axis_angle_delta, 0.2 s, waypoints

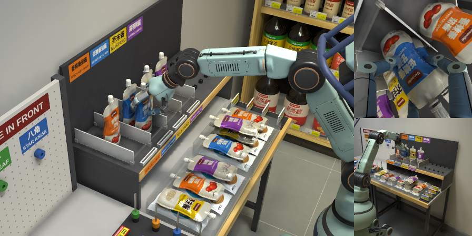R 681 122 281, 61 8 -79, 78 11 62, 54, tips 0 -35 147, 30 18 146, -30 18 147. Base. Camera 8 1260 1214, 34 -72 -60, -89 -46 4

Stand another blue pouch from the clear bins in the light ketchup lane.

position: 0.0 0.0 -0.6; rotation: -0.06 -0.11 0.99 0.2; gripper: 5.3; thumb: 0.0 0.1 0.0; index: -0.1 0.0 0.0; middle: 0.1 0.0 0.0
base: 0.0 0.0 0.0
